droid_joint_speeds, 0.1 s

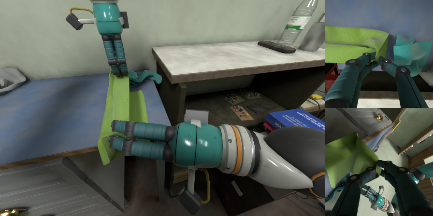R joints 34 46 -67 120 61 -1 -63, 313 68 900, 24 96 -11, -64 24 72, 0, tips 0 -5 146, 12 3 147, -12 3 147. L joints 92 43 -84 80 95 -78 -111, 526 121 920, 1 0 -100, 97 24 1, 0, tips 0 4 146, 12 -8 147, -12 -7 148. Torso joints 487. Base. Head 0 40. Camera 193 0 1053, 77 0 -64, 0 -100 0

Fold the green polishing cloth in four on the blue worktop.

[-0.34, -0.46, 0.57, 0.20, -0.35, -0.77, 0.16, 1.00, 0.000, 0.000, 0.000, 0.000, 0.000, 0.000, 0.000, 0.000, 0.000, 0.03, 0.31, 0.08, 0.25, 0.06, -0.11, -0.05, 1.00, 0.000, 0.000, 0.000, 0.000, 0.000, 0.000, 0.000, 0.000, 0.000, 0.000, 0.000, 0.000, 0.00, 0.00, 0.00]
